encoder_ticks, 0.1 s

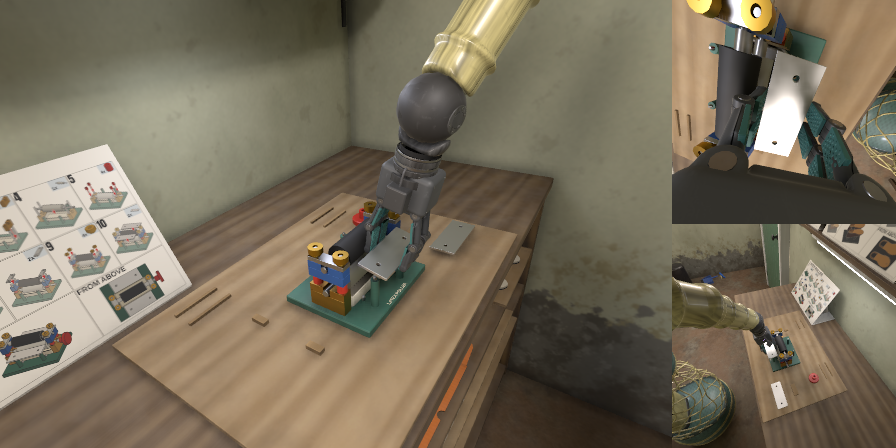R joints 141 26 19 122 -77 -34 -13, 670 -224 116, 21 -4 -98, -96 18 -22, 51. Torso joints 609. Base. Camera 519 302 464, 38 -79 -48, -91 -40 -5
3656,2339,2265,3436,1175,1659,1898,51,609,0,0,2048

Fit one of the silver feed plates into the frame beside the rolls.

3648,2333,2261,3432,1167,1669,1908,41,609,0,0,2048
